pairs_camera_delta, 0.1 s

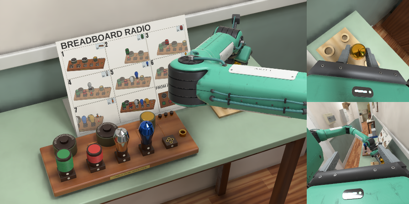R 587 -398 1376, -85 40 -35, -52 -51 69, 110. L 274 -140 1583, 29 20 94, 88 33 -34, 43. Camera 1082, 1 -74 -67

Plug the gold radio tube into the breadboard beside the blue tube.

R: position x=+0 y=+0 z=+0 rotation rx=+0.1 ry=+0.0 rz=+0.0 | L: position x=-16 y=+10 z=-17 rotation rx=+0.1 ry=-7.0 rz=-6.4 grip=-12
